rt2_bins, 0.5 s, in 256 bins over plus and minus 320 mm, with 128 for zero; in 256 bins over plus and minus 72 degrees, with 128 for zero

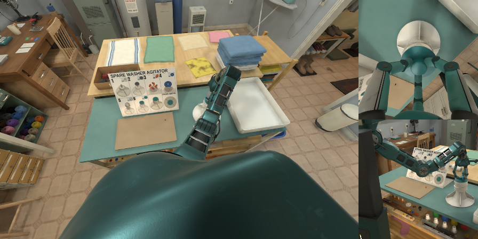R 407 -461 188, 0 0 -100, -94 34 0, 30, tips 0 -22 151, 21 12 152, -21 12 151. Camera 86 -33 767, 43 -26 -86, -51 -86 0

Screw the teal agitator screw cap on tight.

0 128 128 128 128 128 92 229 128 128 128 128 128 128 128 128 128
